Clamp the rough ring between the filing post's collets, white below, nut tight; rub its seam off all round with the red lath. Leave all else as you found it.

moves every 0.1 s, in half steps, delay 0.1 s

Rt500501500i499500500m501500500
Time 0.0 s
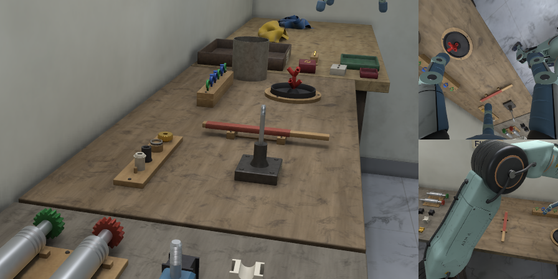C520 R572534559501600501518500402142t500418647i571541647m429541647e600450481

R488504487500504500500t500512500i490494500m510494500
R471510472500508502500
R453516451500514502500t500510499i491495499m509495499
R440520436498520500500t500507499i491495499m509495499
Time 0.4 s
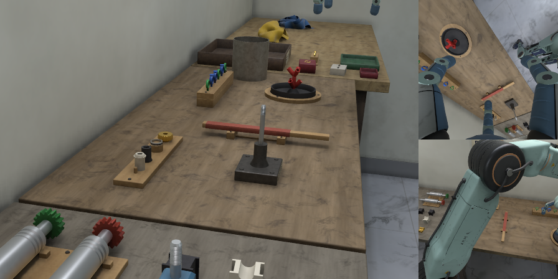C520 R566536554500600500513500401123t500430647i560535647m440535647e599448477

R429524428498522500500t500506500i490495500m510495500
R428524426500522500500t500505500i490494500m510494500
R426524423500522500500t500506500i489494500m511494500
R426524423500522500500t500507500i490494500m510494500
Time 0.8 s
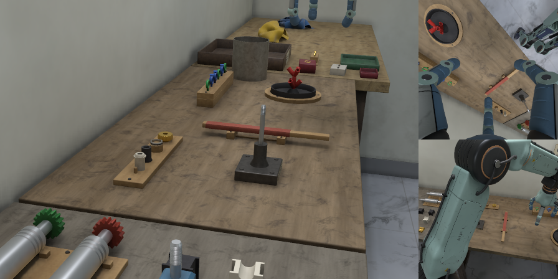C520 R553540540501600500498500400103t500437647i550529647m450529647e595447472

R428524424498522502500t500508500i490494500m510494500
R426526423498524502500t500509500i490494500m510494500
R428526426500524500500t500509500i490494500m510494500
R426526425500522500500t500509500i490494500m510494500
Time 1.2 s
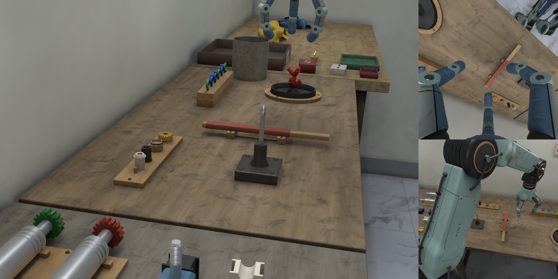C520 R535546522501600500479501402074t500449646i536521647m464521647e588448464

R426524423498522502500t500511500i490494500m510494500
R426524423498524502500t500512500i496497500m504497500
R426526423500524500500t500512500i496497500m504497500
R426526423500522500500t500512500i497498500m503498500
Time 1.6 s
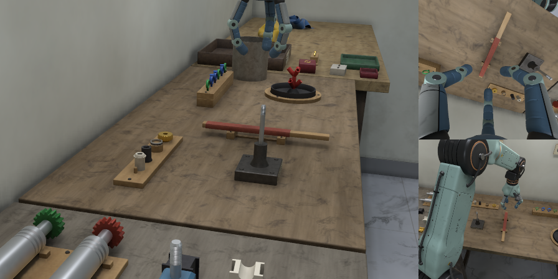C520 R520551507500600500464500407054t500461647i529516647m471516647e582450460

R426526423500522502500t500504499i492496498m508496498
R428524426500522502500t500514495i478488491m522488491
R428526424498524500500t500505499i494497498m506497498
R428526424498524500500t500513497i488493495m512493495
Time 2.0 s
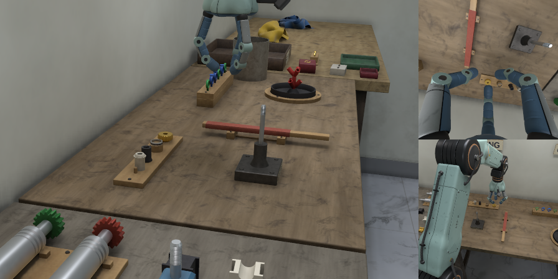C520 R502557489501600500447501415021t500475644i514508642m486508642e572457455

R426526425500522502500t500495503i512507505m488507505
R428526426500522502500
R430532426500520502500
R431540428500518502500
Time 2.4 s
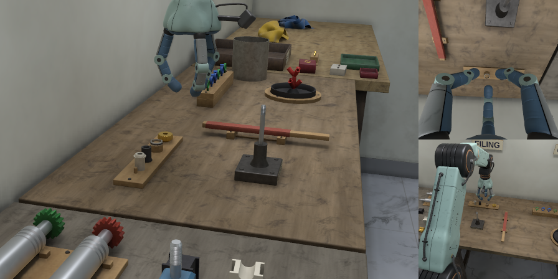C520 R488562475501600500435501424037t500472646i522513646m478513646e564463451

R435548431498516500500m498501500
R443554441498510500500
R454554454500506502500
R470544469
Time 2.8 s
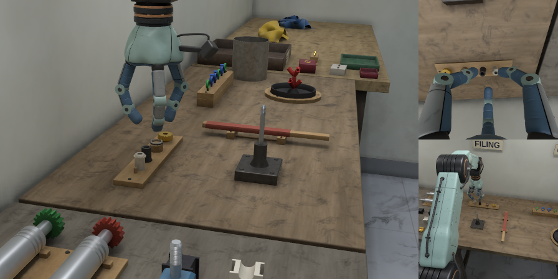C520 R474574460501600500428501431042t500471647i525515647m475515647e552479446

R483526482
R493512492
hold
hold
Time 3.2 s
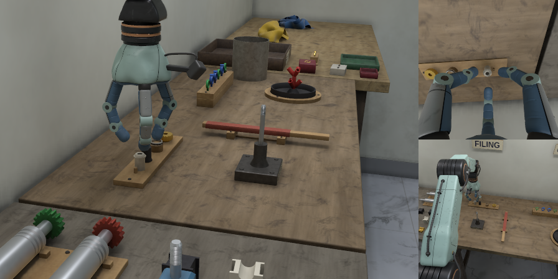C520 R471578458500600500427500431042t500471647i525515647m475515647e550482445

R502502502t500502500i499499500m501499500
R499514504t500505500i495497500m504498500
R495528505t500505500
R495536503t500505500i495497500m504498500
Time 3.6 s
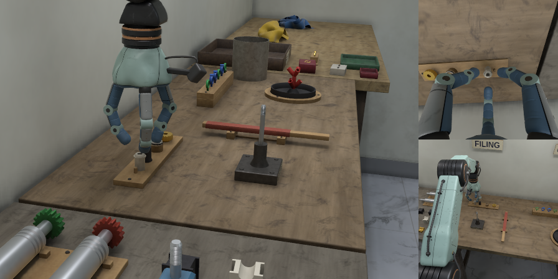C520 R471580458500600500427500431037t500474647i523513647m476514647e550482445

R495534503t500505500i495497500m504497500
R498528502t500505500i495497500m504497500
R500520500t500505500i495497500m504497500
R502512500t500505500i495497500m504498500
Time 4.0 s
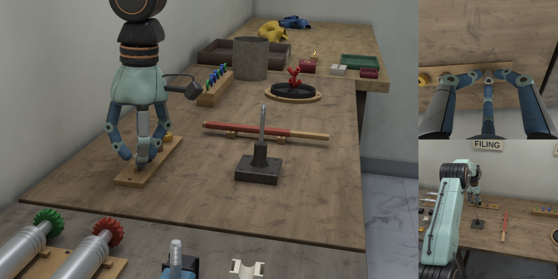C520 R470587459500600500427500431023t500481647i516509647m482510647e547487446

R500506500t500505500i495497500m504498500
Rt500505500i495497500m505498500
Rt500505500i495497500m505498500
Rt500501500i498499499m501500500
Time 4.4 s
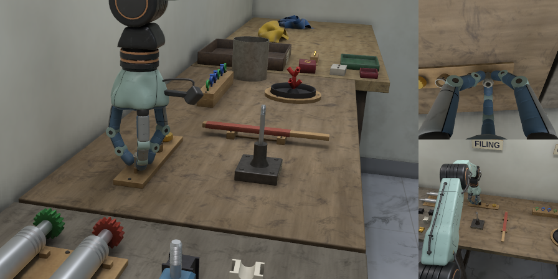C520 R470588459500600500427500431014t500486647i512507648m486509647e547488446

R500496500t500505497i492496495m506496496
R500482500t500510494i486492491m512492492
R502462500t500513493i483490489m517490490
R512436502i484491490m516491491
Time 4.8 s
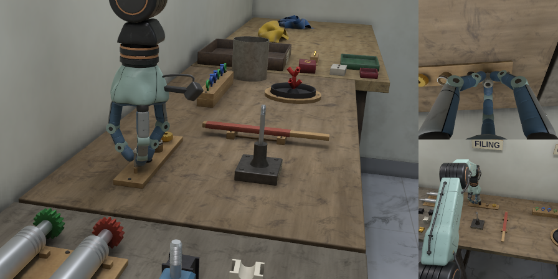C520 R470585459500600500427500431011t500487646i511506646m486508646e548487446

R526420503
R550420504m515491491
R574428507
R590438509
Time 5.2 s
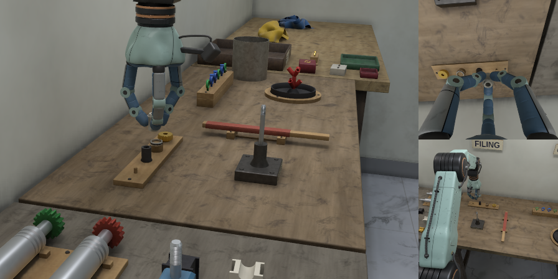C520 R481568460499600500427499431011t500487646i511506646m487508646e558469445

R596444510
R598450510
R600456511
R600472511
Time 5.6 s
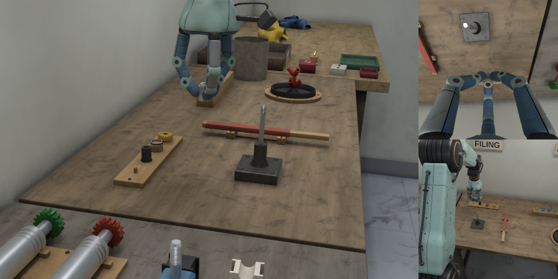C520 R499558461499600500428499431011t500487646i511506646m487508646e571455443

R596486510
R576496508
R554500505
R530502502
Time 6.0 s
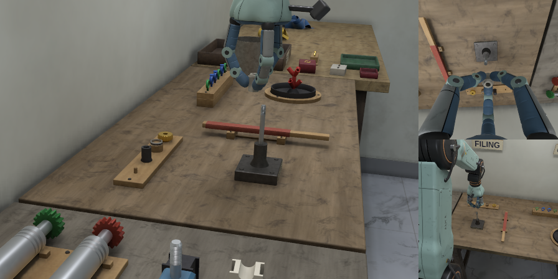C520 R519555463499600500428499431011t500487646i511506646m487508646e587443441

hold
hold
hold
R500514500
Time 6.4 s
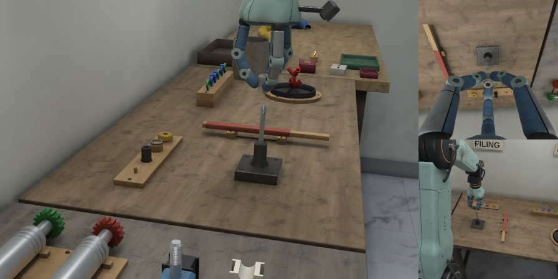C520 R520555463500600500428500431011t500487646i511506646m487508646e588443441

R502526498
R502528498
R502524500
R500526500
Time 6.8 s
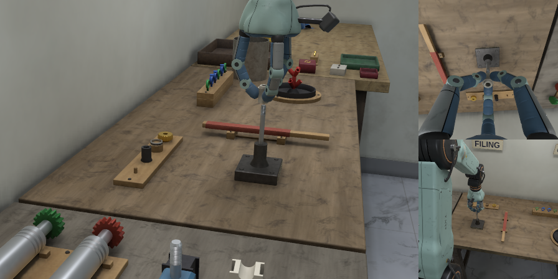C520 R520560463500600500428500431011t500487646i511506646m487508646e586444442

R500532500
R500544500
R500554500
R500554502
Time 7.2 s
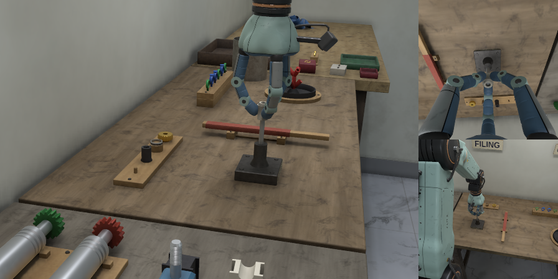C520 R521570463500600500428500431011t500487646i511506646m487508646e580448443

R500544502
R500532500
R500522500
hold
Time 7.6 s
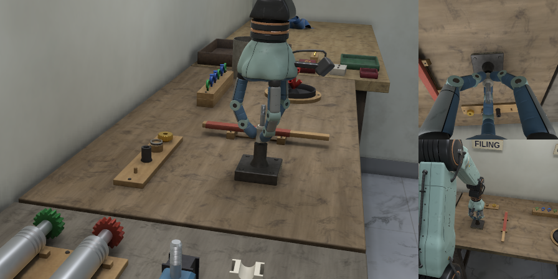C520 R521577463500600500428500431011t500487646i511506646m487508646e576451444

R500502502
hold
hold
hold
R500500500
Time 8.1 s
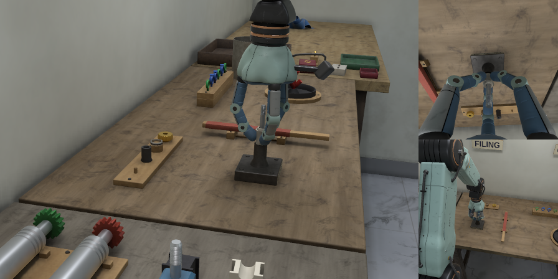C520 R521578463500600500428500431011t500487646i511506646m487507646e576451445

R500504500
R500508500
hold
hold
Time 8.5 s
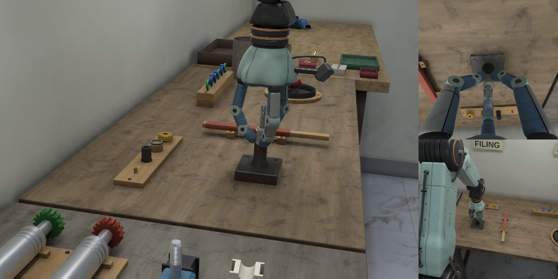C520 R521579463500600500428500431011t500487646i511506646m487507646e575452445

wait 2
Ri485490491
hold
Rt500506497i492495496m508496496
R500498502t500501500i499500500m500499500
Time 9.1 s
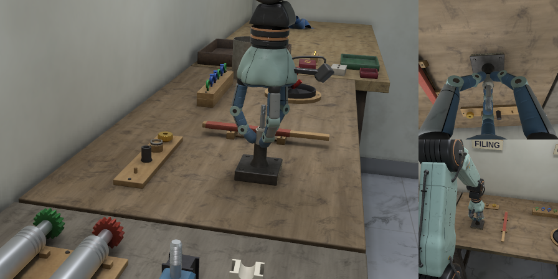C520 R521579463500600500428500431011t500487646i511506646m487507646e575452445

R500496502t500498500i502501500m498501500
R500494500t500496500i503502500m496502500
R500482500t500489500i510506499m491505500
R500464500t500484500i516509499m486508500
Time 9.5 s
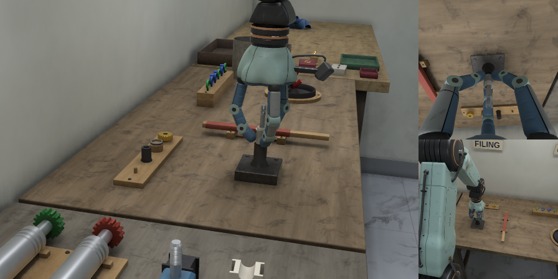C520 R521577463500600500428500431018t500484646i514508647m484509646e576451444

R500440500i513507500m490506501
R500422500i507504500
R485420505m499501500
R458436514
